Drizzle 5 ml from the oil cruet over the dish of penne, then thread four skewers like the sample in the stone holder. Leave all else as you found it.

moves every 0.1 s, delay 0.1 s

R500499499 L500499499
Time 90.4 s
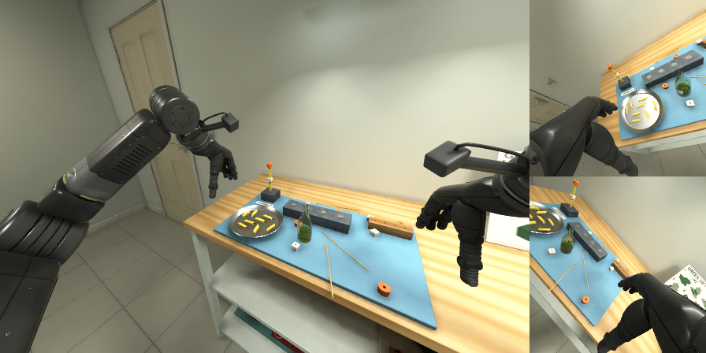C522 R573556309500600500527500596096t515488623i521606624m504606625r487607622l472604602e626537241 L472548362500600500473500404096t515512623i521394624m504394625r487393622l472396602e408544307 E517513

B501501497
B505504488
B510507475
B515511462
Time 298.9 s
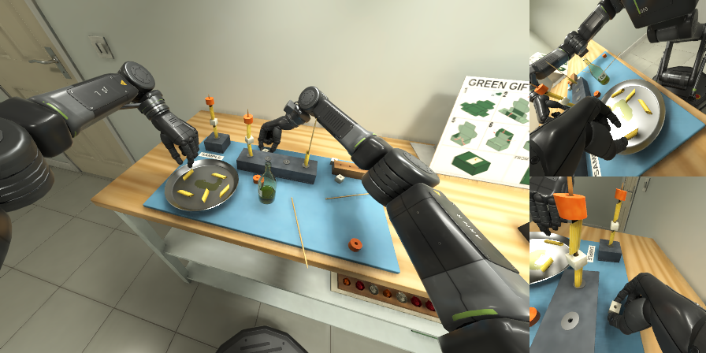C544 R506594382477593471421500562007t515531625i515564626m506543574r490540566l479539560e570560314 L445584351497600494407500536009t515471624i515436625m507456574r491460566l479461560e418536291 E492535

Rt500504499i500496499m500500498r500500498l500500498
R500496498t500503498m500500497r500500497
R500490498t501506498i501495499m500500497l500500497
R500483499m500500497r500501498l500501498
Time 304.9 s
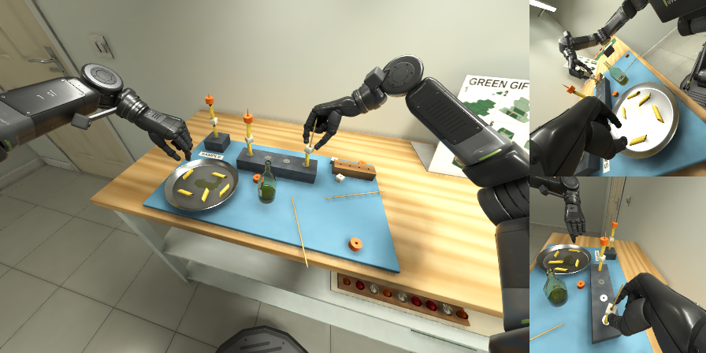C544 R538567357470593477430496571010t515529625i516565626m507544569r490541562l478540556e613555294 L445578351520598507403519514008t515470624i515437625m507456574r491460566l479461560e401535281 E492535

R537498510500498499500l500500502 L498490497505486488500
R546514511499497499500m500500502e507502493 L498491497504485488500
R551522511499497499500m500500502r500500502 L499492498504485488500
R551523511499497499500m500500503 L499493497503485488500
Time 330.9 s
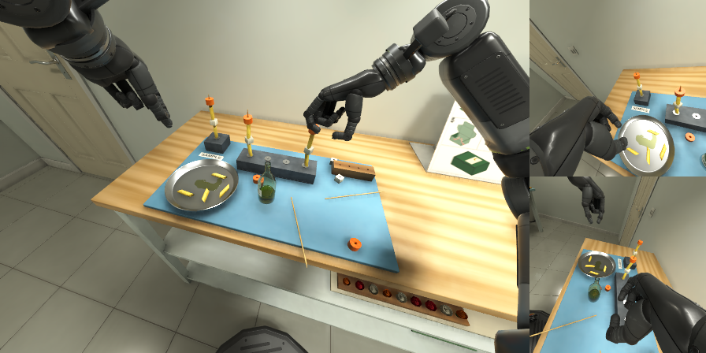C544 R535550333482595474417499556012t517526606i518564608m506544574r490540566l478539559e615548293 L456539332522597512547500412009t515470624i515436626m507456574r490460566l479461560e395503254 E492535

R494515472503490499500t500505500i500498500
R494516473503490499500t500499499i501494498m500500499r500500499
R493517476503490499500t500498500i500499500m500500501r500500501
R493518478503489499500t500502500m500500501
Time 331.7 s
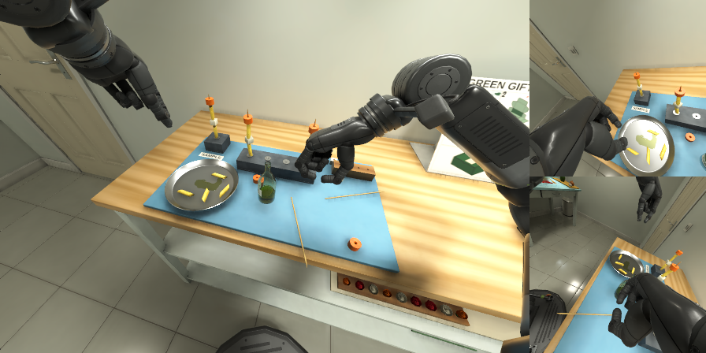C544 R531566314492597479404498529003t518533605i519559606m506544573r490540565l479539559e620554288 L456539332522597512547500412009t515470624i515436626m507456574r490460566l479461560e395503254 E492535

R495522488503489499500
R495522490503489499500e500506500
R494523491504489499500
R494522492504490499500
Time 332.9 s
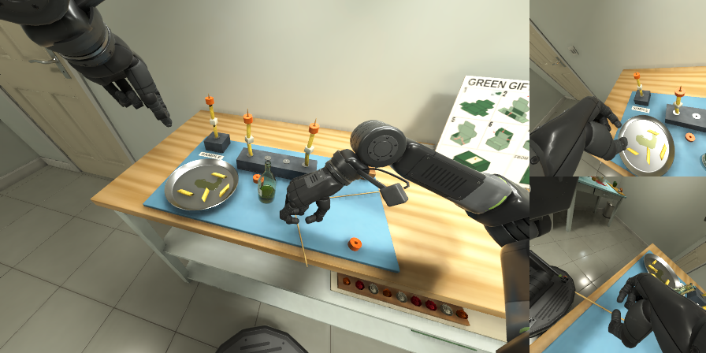C544 R526589306501599490400500492005t518533607i518561608m506544574r490540566l479539560e618563289 L456538332522597512547500412009t515470624i515436626m507456574r490460566l479461560e395503254 E492535

hold
hold
R499507499
R499515498499500500500
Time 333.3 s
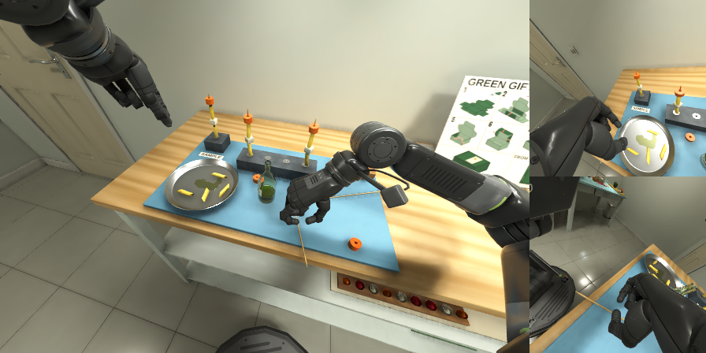C544 R526590306501600490400500492005t518533607i518561608m506544574r490540566l479539560e619563289 L456538332522597512547500412009t515470624i515436626m507456574r490460566l479461560e395503254 E492535

R500518497
R501516498
R500513498
R500510498
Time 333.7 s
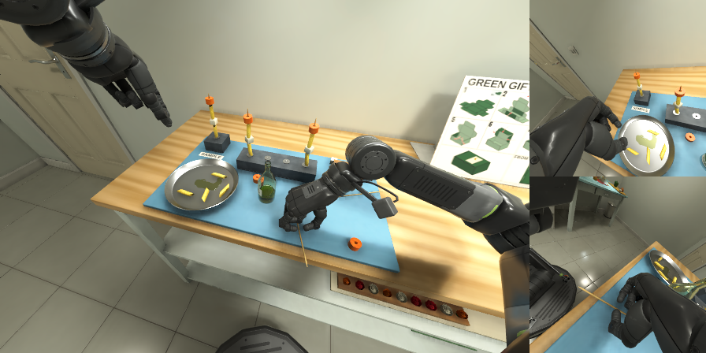C544 R526597305501599489400500492005t518533607i518561608m506544574r490540566l479539560e619566288 L456538332522597512547500412009t515470624i515436626m507456574r490460566l479461560e395503254 E492535

R500505498
hold
hold
Rt500502500i500499500
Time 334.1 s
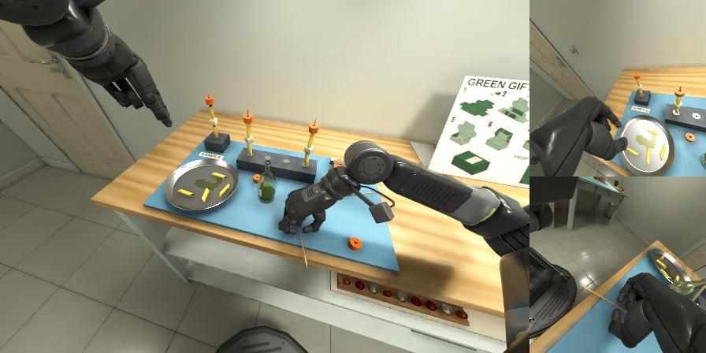C544 R526599305501599489400500492004t517533606i518561608m506544574r490540566l479539560e620567287 L456538332522597512547500412009t515470624i515436626m507456574r490460566l479461560e395503254 E492535

Rt500505500i500495500
hold
Ri500495500
Ri500495500
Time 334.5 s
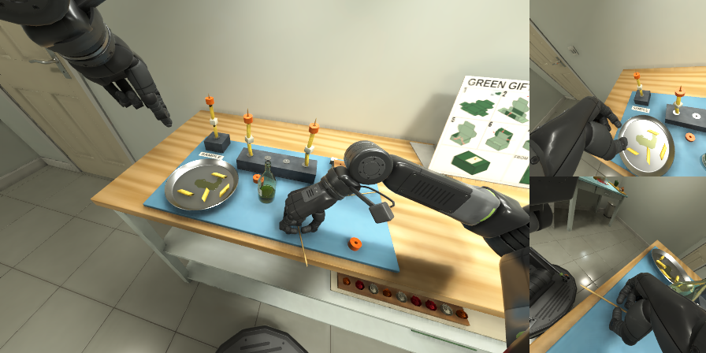C544 R526599305501599489400500492000t517537606i518558608m506543574r490540566l479539560e620567287 L456538332522597512547500412009t515470624i515436626m507456574r490460566l479461560e395503254 E492535

hold
Rt500501500i501495500
Rt500502500
Rt500503500i500496500
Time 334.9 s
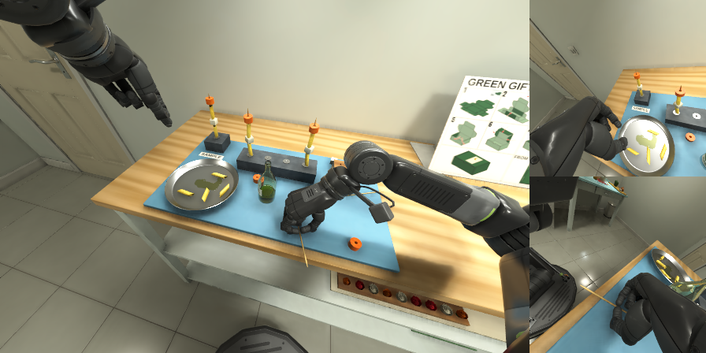C544 R526599305501599489400500492000t517538606i519554608m506543574r490540566l479539560e620567287 L456538332522597512547500412009t515470624i515436626m507456574r490460566l479461560e395503254 E492535

Rt500503500i500498500
Rt500499500i500499500
Rt501502498i501497498m500500498r500500498l500500499
Rt501503498i501496498m500500497r500500497l500500497
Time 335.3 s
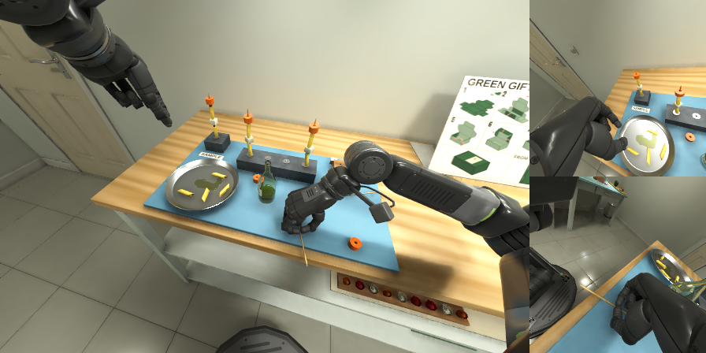C544 R526599305501599489400500492000t517539606i519553608m506543574r490540566l479539560e620567287 L456538332522597512547500412009t515470624i515436626m507456574r490460566l479461560e395503254 E492535

R500497499m500500497l501500497
R501492499m500500497r500500497
R500484499m500500497r500500497l501501498
R500480499m500500497l500500498
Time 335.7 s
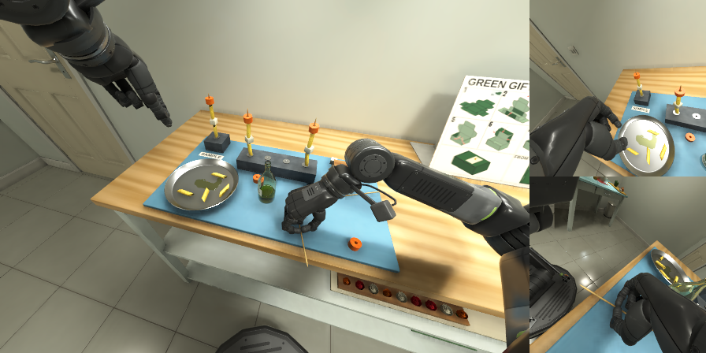C544 R526597305501599489400500492000t518539606i520552608m506544570r490540563l479539557e619567287 L456538332522597512547500412009t515470624i515436626m507456574r490460566l479461560e395503254 E492535

R499484499m500500497r500500497l500500498
Rm500500497l500500498
R500498499
Rm500501498r500501498l500501498
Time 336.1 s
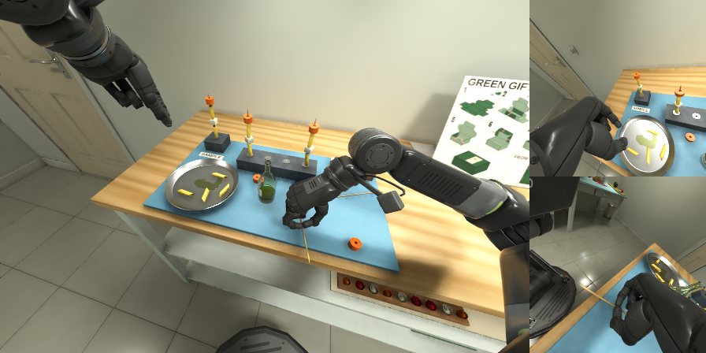C544 R526592305501599489400500492000t518539606i520552608m506544566r490540560l479540554e619565288 L456538332522597512547500412009t515470624i515436626m507456574r490460566l479461560e395503254 E492535

hold
hold
Rm500500499r500501499
R500500499
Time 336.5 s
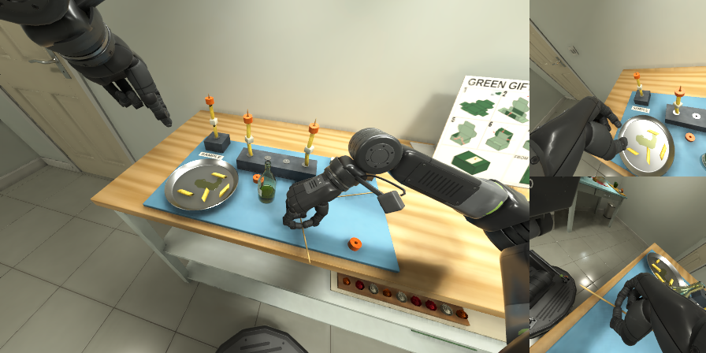C544 R526592305501599489400500492000t518539606i520552608m506545565r490541558l478541552e619565288 L456538332522597512547500412009t515470624i515436626m507456574r490460566l479461560e395503254 E492535

hold
hold
hold
R499493501504498498500e497493504
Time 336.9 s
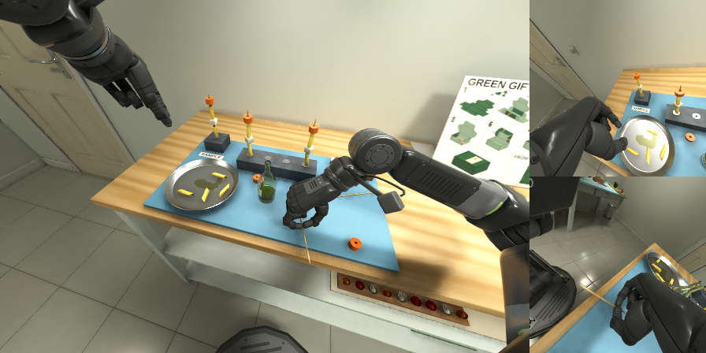C544 R526593305501599489400500492000t518539606i520552608m506544564r490542558l478541552e619565288 L456538332522597512547500412009t515470624i515436626m507456574r490460566l479461560e395503254 E492535

R498487503508495497500e494489508
R496479505511493496500
R495476507513491495500
R495473508515490494500
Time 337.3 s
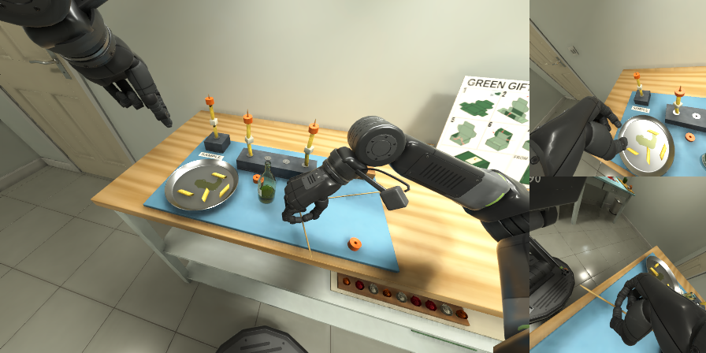C544 R525587307506600501401506485000t518539606i520552608m506544564r490542558l478541552e617561291 L456539332522597512547500412009t515470624i515436626m507456574r490460566l479461560e395503254 E492535

R495474507516490494500
R495474507516490494500
R495474507516490494500
R496474508516490494500
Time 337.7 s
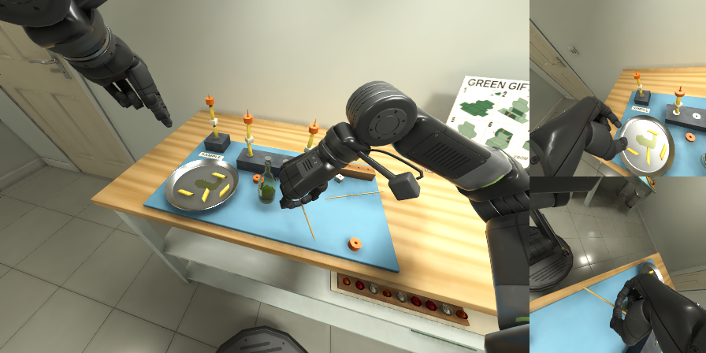C544 R524576312512596525405519473000t518539606i520552608m506544564r490542558l478541552e611555297 L456538332522597512547500412009t515470624i515436626m507456574r490460566l479461560e395503254 E492535

R496475508516490493500
R496476507515490493500
R496477507515489493500
R496479508515489493500
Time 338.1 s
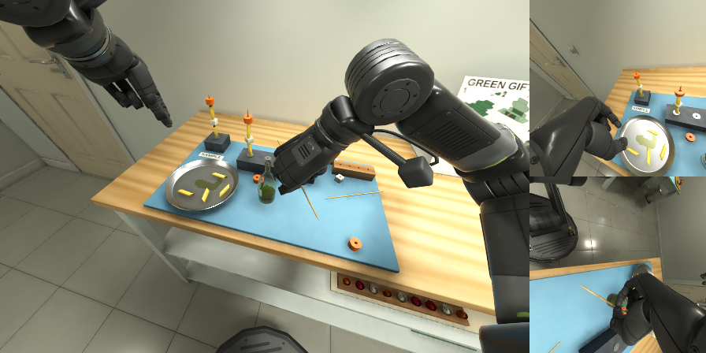C544 R522566316515586548413535466000t518539606i520552608m506544564r490542558l478541552e604547301 L456538332522597512547500412009t515470624i515436626m507456574r490460566l479461560e395503254 E492535

R496480508514489492500
R496481508515489492500
R496483508515490492500e491483502
R497485507514490491500
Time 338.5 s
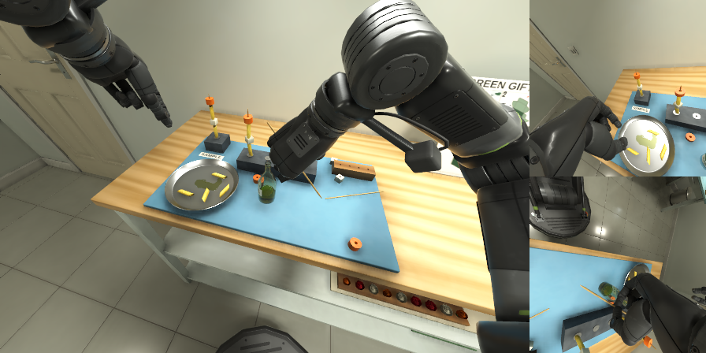C544 R520558321515572568423551462000t518539606i520552608m506544564r490542558l478541552e599541304 L456538332522597512547500412009t515470624i515436626m507456574r490460566l479461560e395503254 E492535

R497485507513490491500
R497487508514489490500
R497488508514489490500
R497489508513489490500
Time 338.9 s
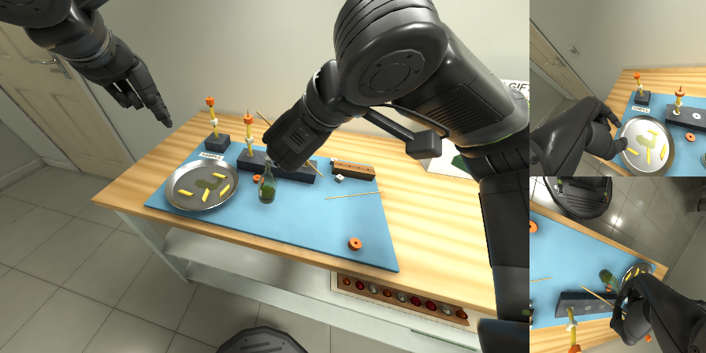C544 R519552325512555583437569463000t518539606i520552608m506544564r490542558l478541552e596535305 L456539332522597512547500412009t515470624i515436626m507456574r490460566l479461560e395503254 E492535

R498490508513490490500
R498491508513490489500
R498491508513490489500
R497491508513490489500
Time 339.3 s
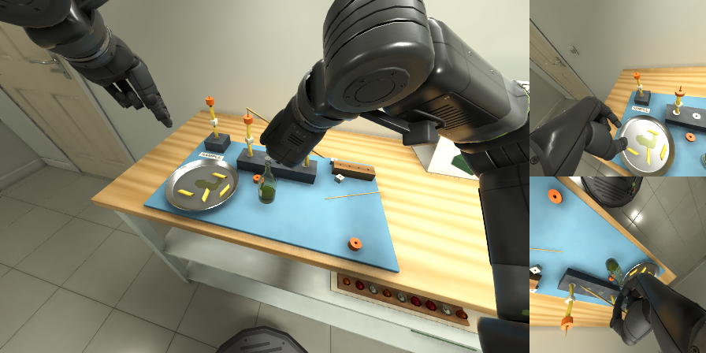C544 R518547330506537593454583469000t518539606i520552608m506544564r490542558l478541552e594532305 L456539332522597512547500412009t515470624i515436626m507456574r490460566l479461560e395503254 E492535

R498492509513490489500
R498493509513490488500
R498493509512491488500
R498494509512491488500
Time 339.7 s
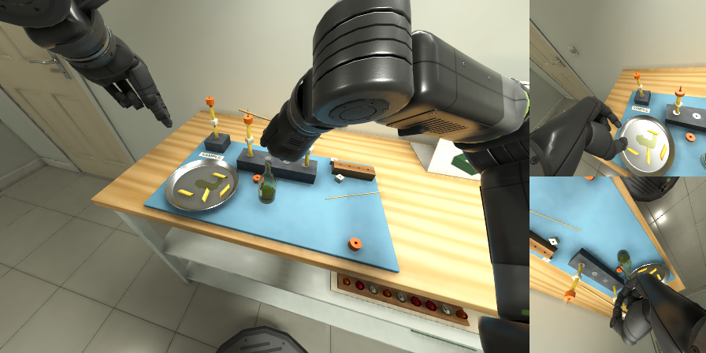C544 R516543334496519598473594481000t518539606i520552608m506544564r490542558l478541552e593531305 L456539332522597512547500412009t515470624i515436626m507456574r490460566l479461560e395503254 E492535

R498495509512491488500
R499496509512491487500
R499496509512491487500
R499497509512492487500
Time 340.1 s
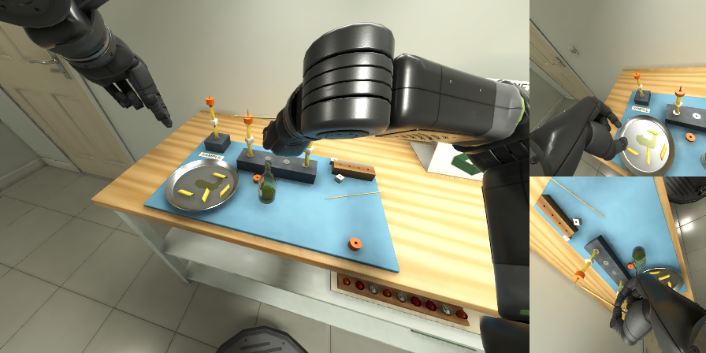C544 R515541338486503599492600495000t518539606i520552608m506544564r490542558l478541552e593530305 L456539332522597512547500412009t515470624i515436626m507456574r490460566l479461560e396503254 E492535

R498498509512492486500
R498498509511492486500
R498498509511492486500
R499499509511492486500
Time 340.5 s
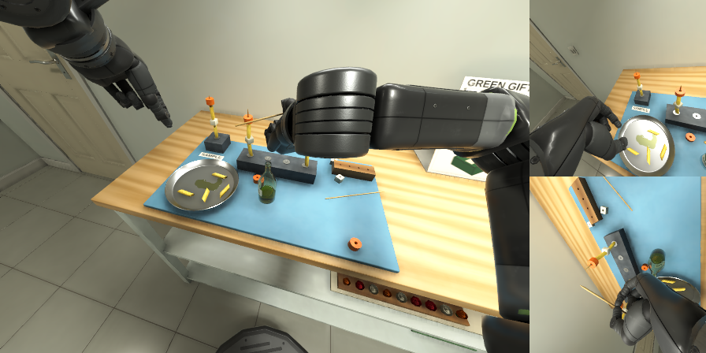C544 R513540343473491596511599512000t518539606i520552608m506544564r490542558l478541552e594529304 L456539332522597512547500412009t515470624i515436626m507456574r490460566l479461560e396503254 E492535

R499499509512492486500
R499500509512493486500
R498501509511493486500
R498502510511493486500
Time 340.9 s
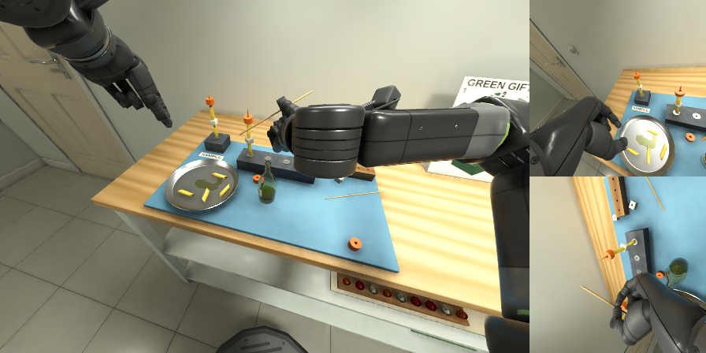C544 R512540347460482590529591531000t518539606i520552608m506544564r490542558l478541552e595530303 L456539332522597512547500412009t515470624i515436626m507456574r490460566l479461560e395503254 E492535

R499503510512494486500
R499504509512494485500
R498505509511494485500
R498506510511495485500e503501499
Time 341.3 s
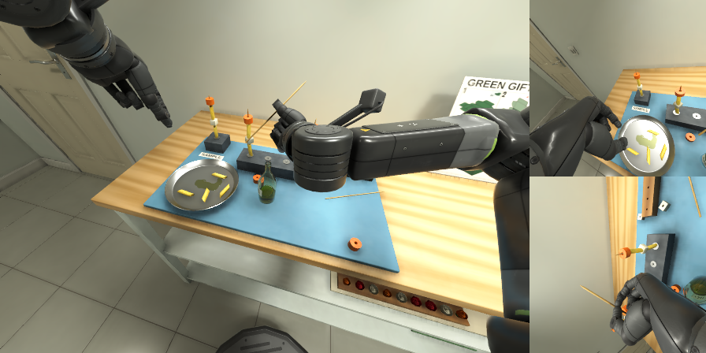C544 R510542351448477582543576549000t518539606i520552608m506544564r490542558l478541552e597531303 L456539332522597512547500412009t515470624i515436626m507456574r490460566l479461560e395503254 E492535

R498507510511495485500e502500499 Le501498499
R498507509512495485500
R499507509512495485500
R499510509512496485500
